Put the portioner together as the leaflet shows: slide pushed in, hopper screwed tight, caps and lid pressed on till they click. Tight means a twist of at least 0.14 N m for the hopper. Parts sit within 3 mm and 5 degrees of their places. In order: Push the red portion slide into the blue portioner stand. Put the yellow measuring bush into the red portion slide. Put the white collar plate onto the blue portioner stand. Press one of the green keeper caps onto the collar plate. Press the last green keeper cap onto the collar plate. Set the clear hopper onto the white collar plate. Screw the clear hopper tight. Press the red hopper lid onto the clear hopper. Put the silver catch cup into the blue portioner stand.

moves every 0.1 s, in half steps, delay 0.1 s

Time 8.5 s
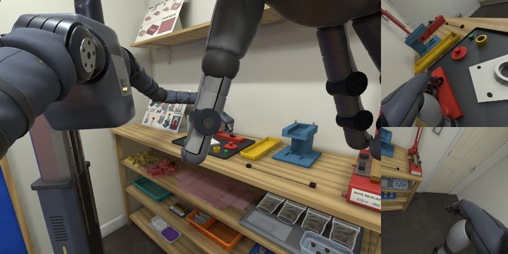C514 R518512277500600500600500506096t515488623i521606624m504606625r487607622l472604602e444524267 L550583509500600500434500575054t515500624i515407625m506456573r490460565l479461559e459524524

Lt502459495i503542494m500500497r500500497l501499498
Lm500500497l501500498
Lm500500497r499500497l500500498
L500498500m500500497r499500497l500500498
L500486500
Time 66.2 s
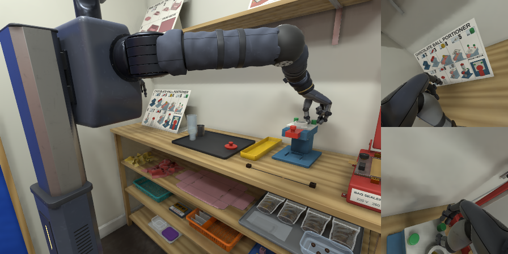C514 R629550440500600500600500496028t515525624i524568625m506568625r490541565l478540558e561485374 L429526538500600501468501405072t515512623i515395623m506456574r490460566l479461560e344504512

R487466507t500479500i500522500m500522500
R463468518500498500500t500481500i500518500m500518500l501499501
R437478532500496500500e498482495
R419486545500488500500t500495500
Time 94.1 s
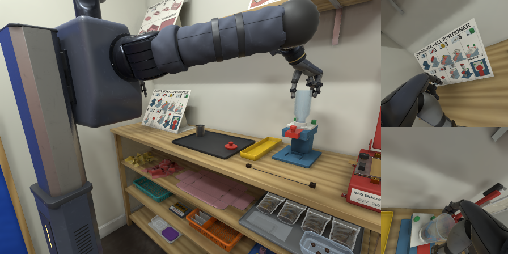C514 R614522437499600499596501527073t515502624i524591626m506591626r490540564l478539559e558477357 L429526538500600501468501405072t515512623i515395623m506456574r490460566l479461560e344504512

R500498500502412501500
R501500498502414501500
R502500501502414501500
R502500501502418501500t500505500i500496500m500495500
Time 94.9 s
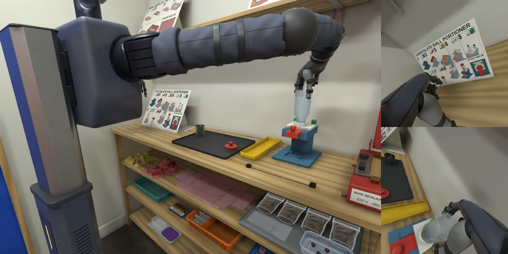C514 R614522438499600500509500600065t515507624i524587626m506586626r490540565l478539559e559481359 L429526538500600501468501405072t515512623i515395623m506456574r490460566l479461560e344504512

Rm500495500
R501500498500508500500t500504500i500495500m500495500e500494496
R501500498500528500500t500504500i500495500m500495500e495492477
R500500500500552500500t500499500i500495500m500495500
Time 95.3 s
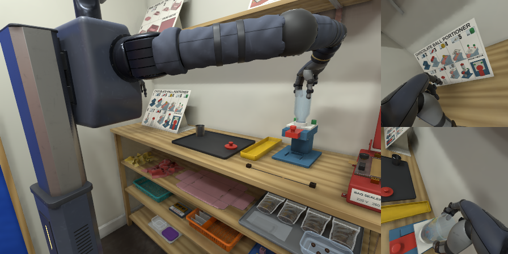C514 R615522438500600500507500600055t515511624i524582626m506581626r490540565l478539559e559481360 L429526538500600501468501405072t515512623i515395623m506456574r490460566l479461560e344504512

R498500499500570500500t500501500i500499500m500499500
R498500499500580500500t501508500i499497500m500497499
R499500497500584500500t501515499i499494499m500493498r500500497l501500497
R501500498500584500500t501518498i499491499m500490498
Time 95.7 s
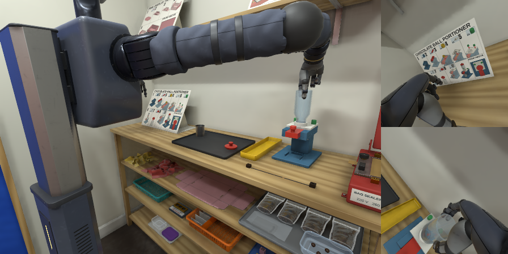C514 R614522438499600500552501585053t515512624i524580626m506580626r490540565l478539559e557480352 L429526538500600501468501405072t515512623i515395623m506456574r490460566l479461560e344504512

R500500500500588500500m500490498r500500497e504482518
R500500500500594500500t500517497i499490498m500488497r500500497l501501497
R500500500500598500500
R500500500500598500500i499490499r500500497
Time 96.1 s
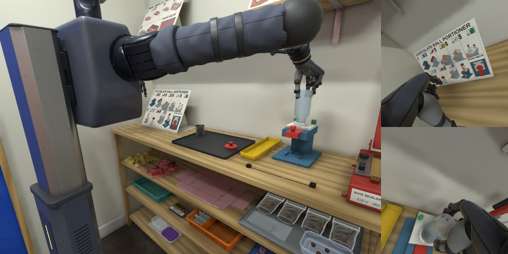C514 R614522438499600500594501535050t515514625i524579625m507579626r490540562l479539556e557477355 L429526538500600501468501405072t515512623i515395623m506456574r490460566l479461560e344504512

R500500500500598500500m499489498r500501497l500500498e509474580
R500500500500596500500
R498498499500586500500t501518498i499492499m499490498r500501498l500500498
R498500499499572502500
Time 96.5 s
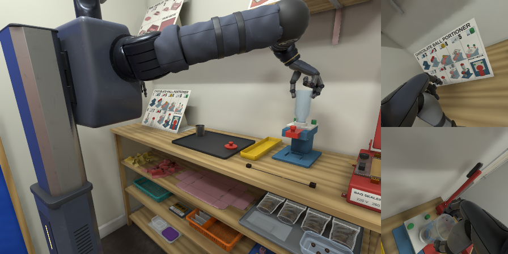C514 R615522438500600501593501464050t515513624i524578625m506578625r490540558l479540553e560473371 L429526538500600501468501405072t515512623i515395623m506456574r490460566l479461560e344504512

R498500499499546502500
R498500499500520500500r500501499l500501499
hold
hold
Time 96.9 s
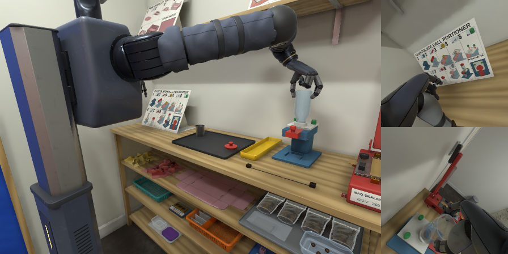C514 R615523438500600501574501433050t515513624i524578625m506578625r490541557l479540552e560472381 L429526538500600501468501405072t515512623i515395623m506456574r490460566l479461560e344504512

Rr499501499l500501499
Rt501516498i499493499m500492498
R498498499500496500500t500507500i500497500m500496500r500501500
R498498499500492500500t500499500i500501500m500501500r501499501l500499501
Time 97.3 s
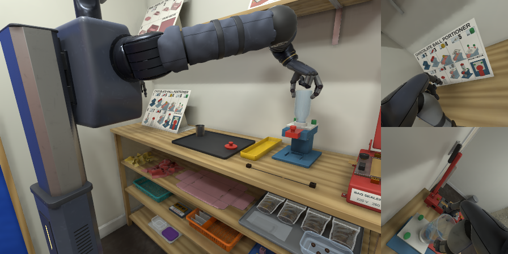C514 R615523438500600501574501433050t515513624i524578625m506578625r490542556l478542551e560472382 L429526538500600501468501405072t515512623i515395623m506456574r490460566l479461560e344504512

Rt500498500i500502500m500502500
R500500500500498500500t499497500i500503500m500503500
Rt500496500i500504500m500504500
R500500500500498500500t500490500i500510500m500510500r500499502l501499502
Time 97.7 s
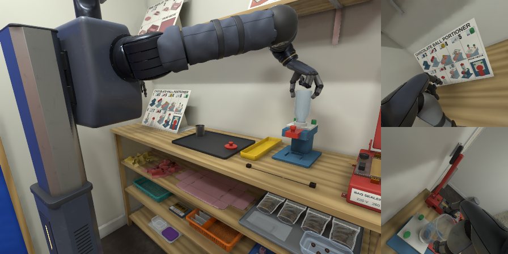C514 R615522438500600501576501436056t515510625i524581626m506581626r491541557l478541552e560472381 L429526538500600501468501405072t515512623i515395623m506456574r490460566l479461560e344504512

R500500500500480500500t500493500r500498503l501499504
R500500500500456500500i499507500r499499506l500499503e501498457
R499500497500434500500r499500504l500500502
R499498497500416500500l500500503
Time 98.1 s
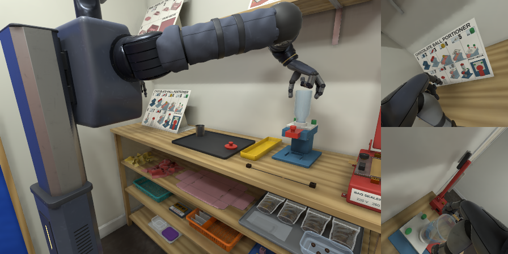C514 R615523438500600500589501454073t515502625i524590626m506590626r490539562l478539555e560472376 L429526538500600501468501405072t515512623i515395623m506456574r490460566l479461560e344504512

R498498499500408500500r500500502
R500500500502406501500r500500502e489516424
R500500500502404501500r500500502l500500502
R500498500503404499500r500500502
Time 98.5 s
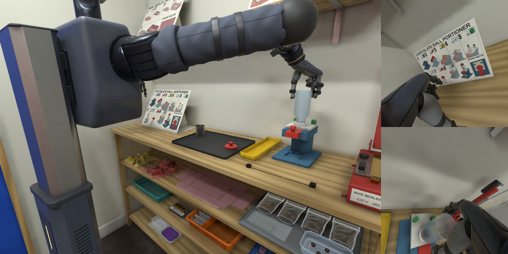C514 R614523438499600500598501521073t515502625i523591626m506590626r490540564l478539558e558475360 L429526538500600501468501405072t515512623i515395623m506456574r490460566l479461560e344504512

R500500500503408499500
R501500498502412501500l501500501
R503498499502414501500
R502500501502414501500e506498519
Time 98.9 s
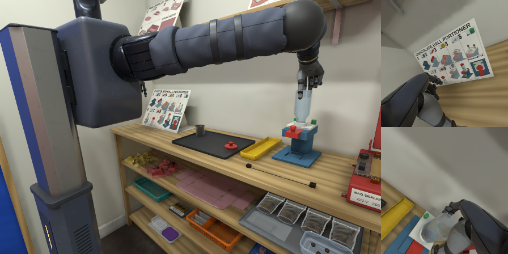C514 R614523437499600499562501578073t515502625i523591626m506590626r490540566l479539559e557479352 L429526538500600501468501405072t515512623i515395623m506456574r490460566l479461560e344504512

R501500503501418498500t500504500i500496500m500495500
R502496501501430498500
R500500500500450500500t500504500
R499500502502476501500t500504500i500496500m500495500
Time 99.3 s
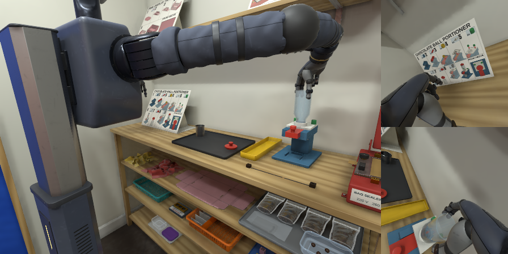C514 R615522438500600499512501599066t515505625i523587626m506586626r490540566l479539560e558480358 L429526538500600501468501405072t515512623i515395623m506456574r490460566l479461560e344504512

R498500499t500504500i500496500m500495500
R499498497500500500500t500504500i500496500m500495500
R499500497498516499500t500504500i500496500m500495500
R500500500498550499500t500504500i500496500m500494500
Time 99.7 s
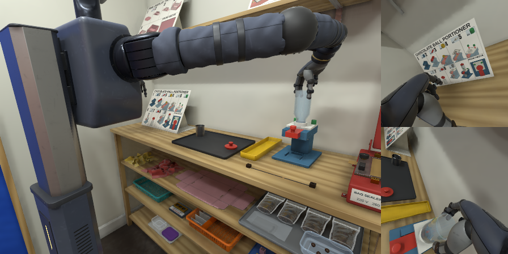C514 R615522437499600500507500600058t515509625i523583626m506581626r490540566l479539560e559480360 L429526538500600501468501405072t515512623i515395623m506456574r490460566l479461560e344504512

R500500500500576500500t500504500i500495500m500499500
R499500497500584500500t500499500i500495500
R498500499501576498500t500501500i500499500m500498499
R500500500503544499500t501513499i500494499m500491498r500501498l500500499
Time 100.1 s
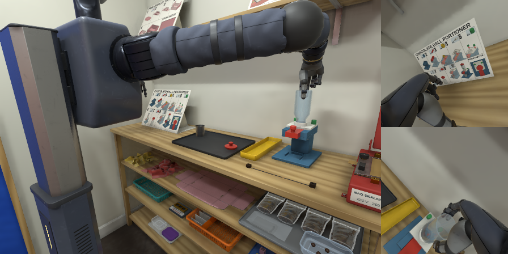C514 R614522438499600499557501582054t515511625i524580626m506581626r490540566l479539560e557480353 L429526538500600501468501405072t515512623i515395623m506456574r490460566l479461560e344504512

Rt502525496i499488498m500485496r500500497l500500497
R501498498500502500500t502532493i499484497m500482495
Rr500500497
R500498500t502532492i498483497m499481495r500500497l501501498
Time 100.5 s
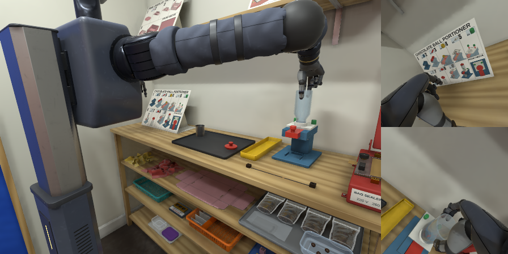C514 R615523438500600500567500574049t515514624i524578625m507579625r490540563l479539557e557479351 L429526538500600501468501405072t515512623i515395623m506456574r490460566l479461560e344504512

Rl501501498
Ri498484497r500500497l501501498
R498498499l500500498
hold
Rr500501497l500500498
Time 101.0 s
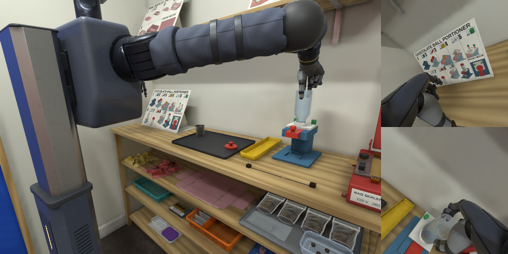C514 R615523438500600500567500574049t515514624i524578625m506578626r490540559l479540554e557479351 L429526538500600501468501405072t515512623i515395623m506456574r490460566l479461560e344504512

hold
hold
R498498499499502502500r499501499l500501498
R498498499500512500500t502537489i498481496m500479493
R500500500500522500500t502538489m500478493r500501499e499488502
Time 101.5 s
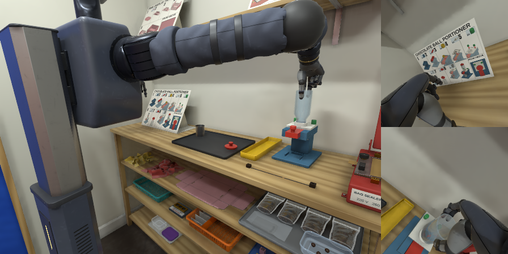C514 R614523438499600500567501574049t515514624i524578625m506578626r490541557l479541552e557479351 L429526538500600501468501405072t515512623i515395623m506456574r490460566l479461560e344504512

R498500499500526500500t503539489r500502499
R498500499500528500500
R500502500500528500500
R500502500500526500500
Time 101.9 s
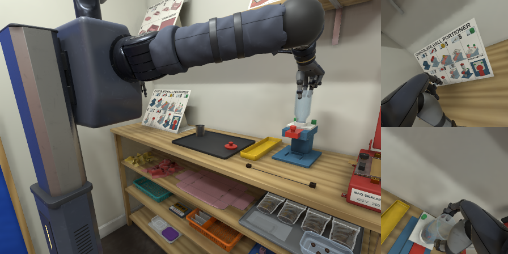C514 R614523438500600500580500561049t515514624i524578625m506578626r490543556l478541551e557478352 L429526538500600501468501405072t515512623i515395623m506456574r490460566l479461560e344504512

R498500499499526502500
R498500499499528502500
R498500499498528499500
R498500499498526499500
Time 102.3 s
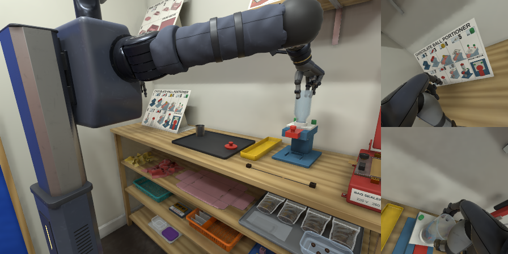C514 R615523438499600501590501543049t515514624i524578625m506578625r490543556l478541551e557477354 L429526538500600501468501405072t515512623i515395623m506456574r490460566l479461560e344504512

R498500499500526500500
R498500499500526500500
R498500499500526500500
R498500499499528502500
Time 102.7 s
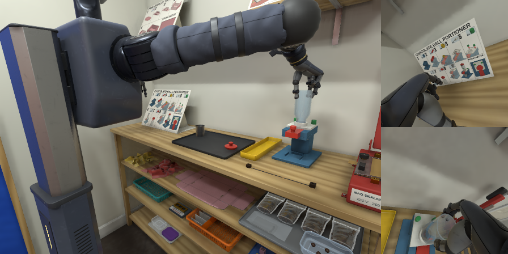C514 R615523438500600500597500524049t515514624i524578625m506578626r490543556l478541551e558476357 L429526538500600501468501405072t515512623i515395623m506456574r490460566l479461560e344504512

R498500499499528502500
R497500501500526500500
R498500499500526500500
R498500499500528500500
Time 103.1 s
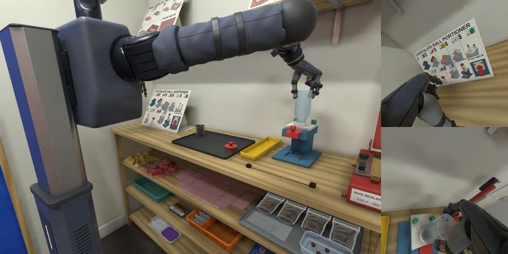C514 R615523438500600501600500504049t514514624i524578625m507578626r490543556l478541551e559475361 L429526538500600501468501405072t515512623i515395623m506456574r490460566l479461560e344504512

R498500499500528500500e503490524
R498500499499528502500
R498500499499528502500
R498500499500528500500t506539489i497481496
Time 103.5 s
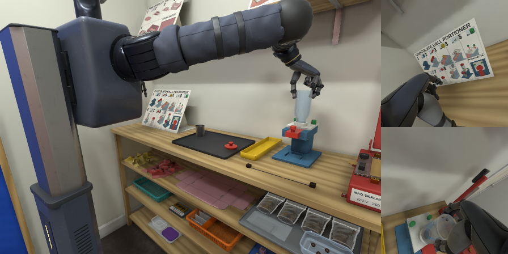C514 R615523438500600501599500484049t513514624i525577625m507579626r490543556l478541551e559473366 L429526538500600501468501405072t515512623i515395623m506456574r490460566l479461560e344504512

R498500499500528500500
R498500499500528500500
R498500499499528502500t508539489
R496500498499528502500e500490530
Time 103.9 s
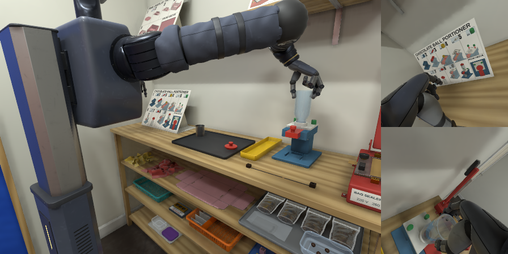C514 R615523438500600501594500466049t513514624i525577625m507579626r490543556l478541551e560473371 L429526538500600501468501405072t515512623i515395623m506456574r490460566l479461560e344504512

R496500498500528500500
R496500498500528500500
R497500496499530502500t513539488m498476492
R497498496500492500500
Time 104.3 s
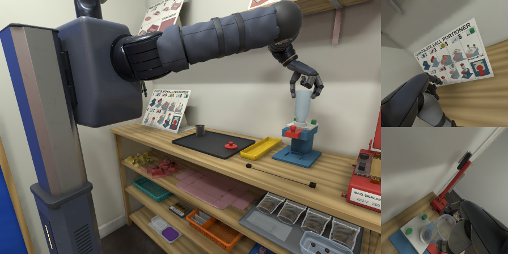C514 R615523438500600501585500447048t508515624i526577625m508580626r490543556l478541551e560471377 L429526538500600501468501405072t515512623i515395623m506456574r490460566l479461560e344504512

Rt519539489
hold
hold
hold
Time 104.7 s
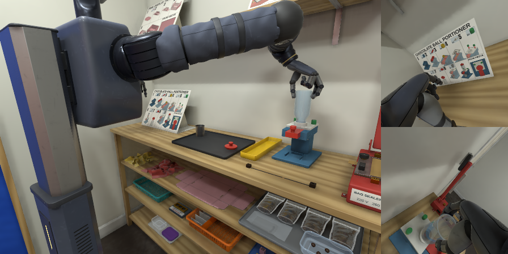C514 R615523438501600501588500452049t511514624i525577625m508579625r490543556l478541551e560472375 L429526538500600501468501405072t515512623i515395623m506456574r490460566l479461560e344504512

Rt511529494i497487498m498483496
Rt504508499i499496499m499495499
Rt500499500i500501500m500501500
Rt500498500i500502500m500502500
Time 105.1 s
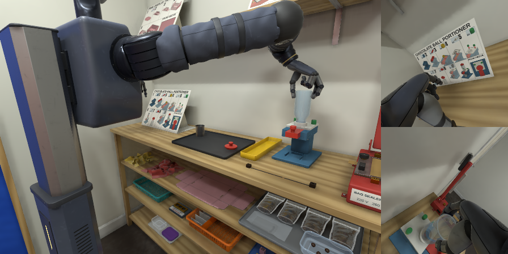C514 R615523438500600501588500452050t511513624i526578625m508580626r490543556l478541551e560472375 L429526538500600501468501405072t515512623i515395623m506456574r490460566l479461560e344504512

Rt501497500i500503500m500503500
Rt501496500i499504500m500504500
Rt503489500i499513500m499512500r500499502l501498503
Ri498513500m499510500r500498506l500498505
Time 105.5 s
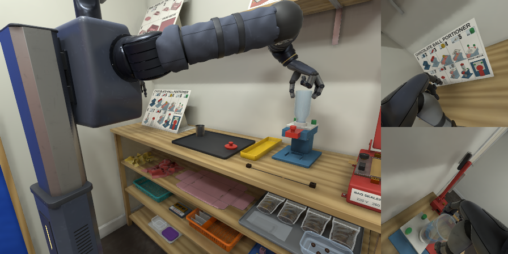C514 R615523438500600501587500450058t511509624i526582625m508584626r490543556l478541551e560472375 L429526538500600501468501405072t515512623i515395623m506456574r490460566l479461560e344504512

Rt503494500i499507500m499505500r500498504l500499504
Rt502499500i499501500r500497504l500499502
Rr500499505l501500502
Rt501501500
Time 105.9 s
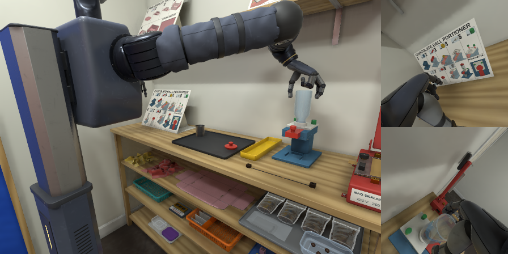C514 R615523438500600501587500450075t514502624i524592625m507591626r490540561l478539555e560472376 L429526538500600501468501405072t515512623i515395623m506456574r490460566l479461560e344504512

hold
Rl500500502
Rm499500499r500500501
Rl500500502
R500496500
R500478500
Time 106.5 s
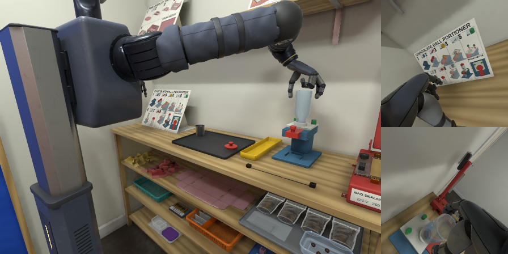C514 R615523438500600501587500450074t515503624i524591626m506591625r490540566l478539558e560472376 L429526538500600501468501405072t515512623i515395623m506456574r490460566l479461560e344504512

R496460503t500505500i500496500m500496500
R482452508t500513500i500489500m500488500
R461456517t500513500i500489500m500488500
R434476530500496500500t500512500i500489500m500488500e496482507
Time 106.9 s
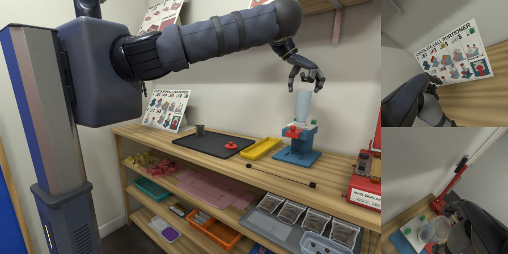C514 R613516439500600501587500450065t515507624i524587626m506587625r490540566l479539559e559470376 L429526538500600501468501405072t515512623i515395623m506456574r490460566l479461560e344504512

R414500540500492500500t500499500i500499500m500500501e496486507
R409518542499488502500t500508499i499495499m500496499r500500499l500500499e499494511
R409526542499486502500t500501500i500496500m500497500r500501500l500500501e500500516
R411536543499484502500t500504500i500495500m500495500e500504521
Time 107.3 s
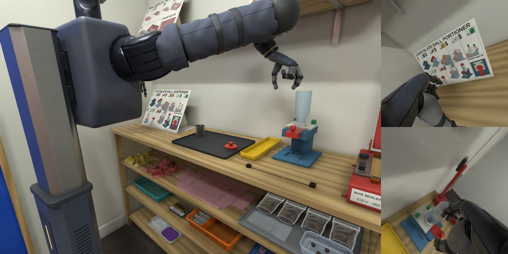C514 R596514446501600501589500455048t515515624i524579625m506579625r490540566l478539559e559467378 L429526538500600501468501405072t515512623i515395623m506456574r490460566l479461560e344504512

R412544541499482502500t500499500i500499500m500499500r500500501e500508525
R415552538499482502500t501515498i499493499m500494499r500500499l501500499e501512528
R421556537500482500500t500502500i500498500m500498500r500499500l501500500e501514532
R426564535500482500500t500508499i500495499m500495499r500500499l500500499e500518538
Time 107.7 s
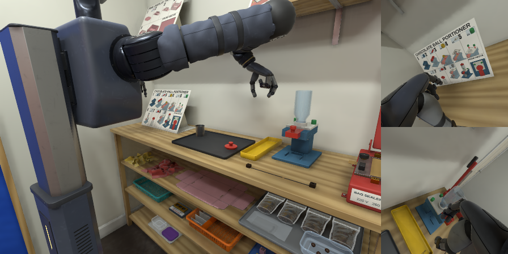C514 R577523455500600500594500467038t515521624i523574625m506574625r490540566l478539560e559469383 L429526538500600501468501405072t515512623i515395623m506456574r490460566l479461560e344504512

R430570532499482502500t499495501i501502501m500501501r500500501l500500501e499520540
R436576529499482502500e499526540
R442580527502484501500e497532544
R448588524502484501500e496536541
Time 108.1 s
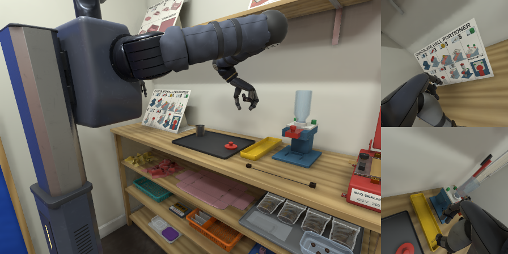C514 R562538463500600500598500480033t515524624i524572626m506571625r490540566l479539560e558473392 L429526538500600501468501405072t515512623i515395623m506456574r490460566l479461560e344504512

R455590519500484500500t500499500e494540540
R465582515500488500500e494536531
R475572512502492501500 Le500502500
R485558508500494500500
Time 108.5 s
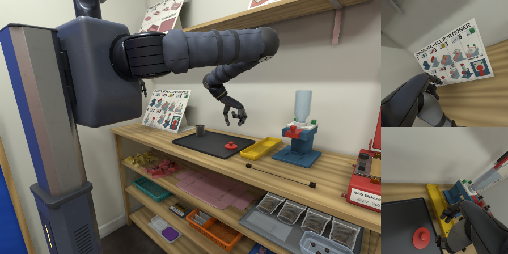C514 R552557467500600500600500491036t515522624i524573626m506572625r490540567l479539560e557481401 L429526538500600501468501405072t515512623i515395623m506456574r490460566l479461560e344504512

R489542503500496500500
R493524501
R500506500
hold
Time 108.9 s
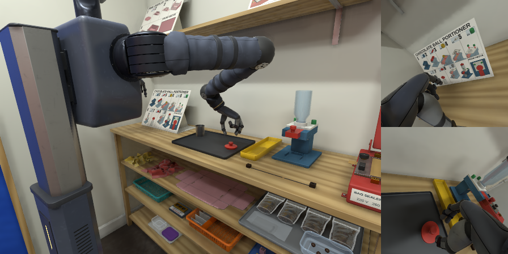C514 R550567468500600500600500494036t515522624i524573626m506572625r490540567l479539560e556486404 L429526538500600501468501405072t515512623i515395623m506456574r490460566l479461560e344504512

hold
hold
R500518500500496500500
R502536501500494500500
R502544501
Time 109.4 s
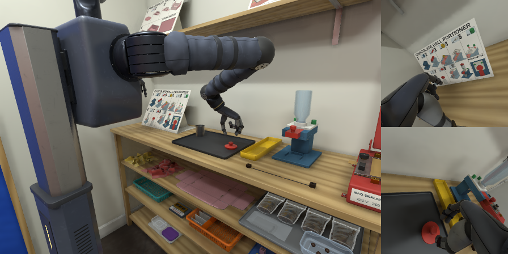C514 R550568468500600500600500495036t515522624i524573626m506572625r490540567l479539560e556486404 L429526538500600501468501405072t515512623i515395623m506456574r490460566l479461560e344504512

R500542500500498500500t500504500i500494500m500496500
R500538500t500505500i500493500m500495500
R500530500i500493500m500495500
R500516500t500504500i499493500m500495500
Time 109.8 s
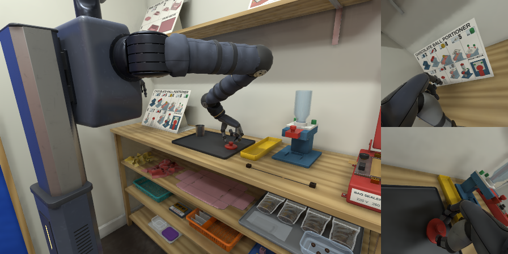C514 R550577468500600500600500497029t515524624i524568626m506569625r490540567l479539560e556492405 L429526538500600501468501405072t515512623i515395623m506456574r490460566l479461560e344504512

Rt500504500i500493500m500495500
Ri500493499m500495500
R498500499t500504500i500493499m500495500
Rt500499500i500498500m500495500
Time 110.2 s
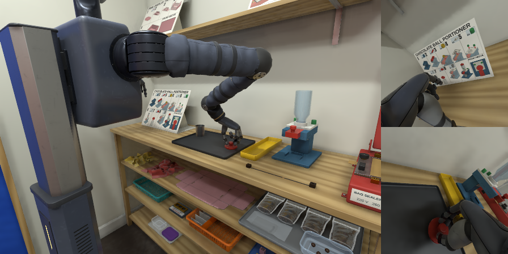C514 R550580469500600500600500497018t515528624i524561626m506563626r490540567l479539560e556493406 L429526538500600501468501405072t515512623i515395623m506456574r490460566l479461560e344504512

Rm500495500
R500500500t501503499i499498499m500499499
Rt501511498i499495498m500498498r500500498l500500499
Rt502516496i499493497m500496497r500500497l501500497
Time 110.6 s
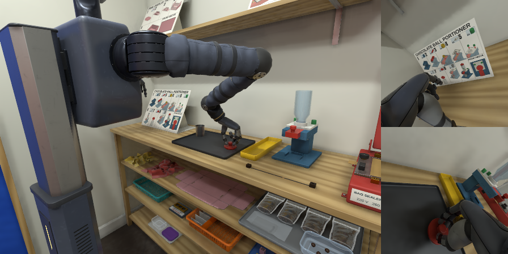C514 R550580468500600500600500497017t515527624i524559626m506559626r490540567l479539560e556493406 L429526538500600501468501405072t515512623i515395623m506456574r490460566l479461560e344504512

Ri499493498
Rm500494498r500500497
R500492500t501513497r500500497l501500497
R500480500i498492498
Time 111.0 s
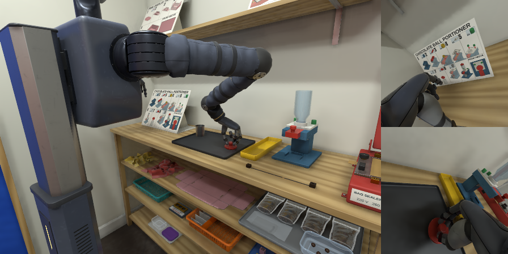C514 R550580469500600500600500497014t515530624i525559626m506560625r490540563l479539557e556493406 L429526538500600501468501405072t515512623i515395623m506456574r490460566l479461560e344504512

R500464500t501513496i498492497r500500497
R503450499t502514496r500500497l500500498e506468489
R505436496499500502500m499493497l500500498e505462482
R510420494r500501497l500500498e509456471
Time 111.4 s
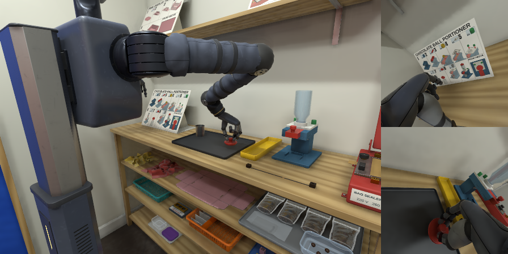C514 R550573469500600500600500497014t514530624i524558626m506560625r491540560l479539555e556489404 L429526538500600501468501405072t515512623i515395623m506456574r490460566l479461560e344504512

R518408492501500503500t502515496i498492497l500501498e508450464 Le500498500
R525402488500500504500t503516495i498491497e510448453
R534402484500500504500t503517495m500493497r499501499
R543406480500500504500r499501499l500501499
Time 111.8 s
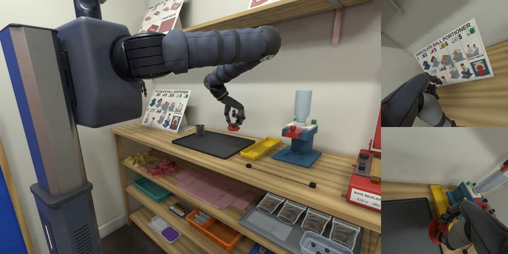C514 R554553467498600500600502497014t514530624i524558625m505560625r491541557l479540552e558478397 L429526538500600501468501405072t515512623i515395623m506456574r490460566l479461560e344504512

R552410476500500504500
R558414473500500504500r500501499
R564420471500500504500e500472445
R570426468500500504500
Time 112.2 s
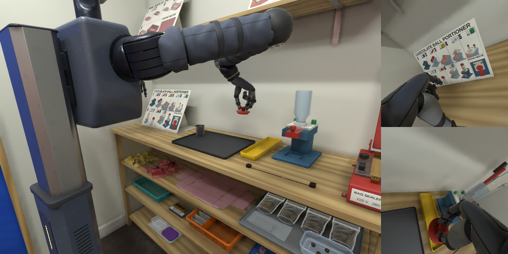C514 R564534462495600501600505497013t515530624i524558626m506560625r490542556l478541551e559472384 L429526538500600501468501405072t515512623i515395623m506456574r490460566l479461560e344504512

R574432465500500504500
R576438464500500504500
R582442463500500504500
R586448460e496492470
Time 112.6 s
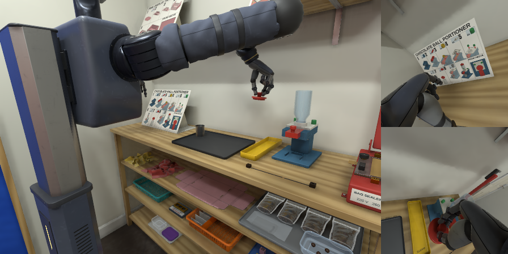C514 R580518454491600501600509497013t515530624i524558626m506560625r490542556l478541551e559469373 L429526538500600501468501405072t515512623i515395623m506456574r490460566l479461560e344504512

R586456458499500502500e496492475
R589462457500500504500e498496483
R586472460e500502491
R577482462e500502496
